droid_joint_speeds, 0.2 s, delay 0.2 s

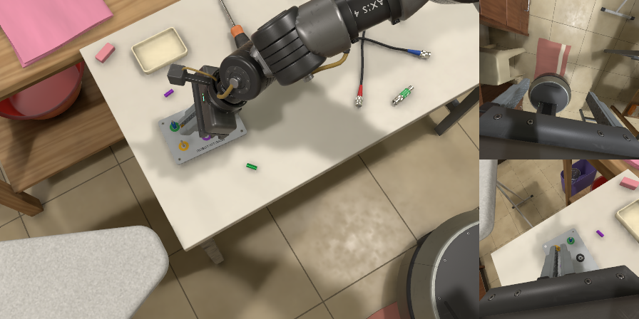R joints -49 121 23 74 -36 8 128, 618 -684 890, 54 -20 -82, -35 -94 0, 7. L joints 133 -9 -132 87 -42 44 -171, 528 -3 947, 0 0 -100, 0 -100 0, 110. Torso joints 592. Camera 674 -353 1671, -13 -28 -95, -87 49 -2

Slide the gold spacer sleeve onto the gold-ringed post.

[-0.06, 0.01, 0.02, 0.01, 0.03, -0.03, 0.02, 1.00, -0.01, 0.00, -0.01, -0.01, 0.00, 0.00, -0.01, 0.00, 0.000]
